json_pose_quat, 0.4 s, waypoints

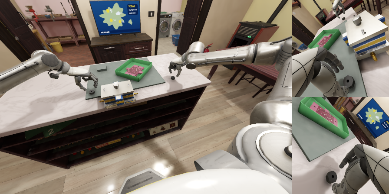R 679 -440 52, 6 -13 -99, 94 33 1, 29, tips 14 20 134, 16 82 135, 7 47 80, -11 43 71. L 696 159 65, 0 0 -100, -31 95 0, 45, tips 14 -20 134, 25 -81 135, 6 -82 135, -11 -43 72. Base. Head -19 46. Camera 132 -27 465, 66 -22 -72, -32 -95 0
{"right": {"position": [0.679, -0.440, 0.052], "rotation": [0.063, 0.577, 0.813, -0.037], "gripper": 0.029, "thumb": [0.014, 0.020, 0.134], "index": [0.016, 0.082, 0.135], "middle": [0.007, 0.047, 0.080], "ring": [-0.011, 0.043, 0.071]}, "left": {"position": [0.696, 0.159, 0.065], "rotation": [0.000, 0.158, -0.987, 0.000], "gripper": 0.045, "thumb": [0.014, -0.020, 0.134], "index": [0.025, -0.081, 0.135], "middle": [0.006, -0.082, 0.135], "ring": [-0.011, -0.043, 0.072]}, "base": [0.000, 0.000, 0.000], "head": [-0.325, 0.798]}

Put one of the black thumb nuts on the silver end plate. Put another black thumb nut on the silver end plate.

{"right": {"position": [0.679, -0.440, 0.056], "rotation": [0.001, 0.577, 0.817, -0.002]}, "left": {"ring": [-0.011, -0.044, 0.071]}, "head": [-0.324, 0.798]}
